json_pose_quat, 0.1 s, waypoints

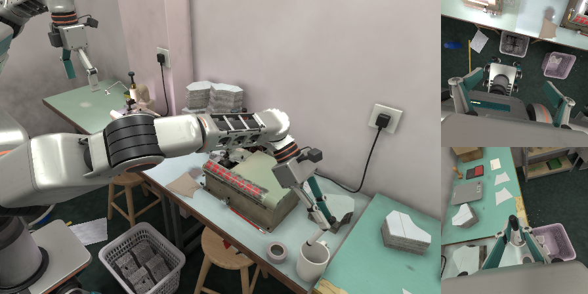R 606 -836 240, -1 -70 -72, -100 0 1, 19. L 411 -80 442, 0 0 -100, 0 -100 0, 144. Camera 65 -974 796, 61 55 -57, 67 -74 0
{"right": {"position": [0.606, -0.836, 0.240], "rotation": [0.269, 0.656, -0.654, 0.264], "gripper": 0.019}, "left": {"position": [0.411, -0.080, 0.442], "rotation": [0.001, 1.000, 0.001, 0.000], "gripper": 0.144}}

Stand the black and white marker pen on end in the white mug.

{"right": {"position": [0.609, -0.851, 0.230], "rotation": [0.285, 0.650, -0.646, 0.283], "gripper": 0.000}, "left": {"position": [0.411, -0.080, 0.443]}}
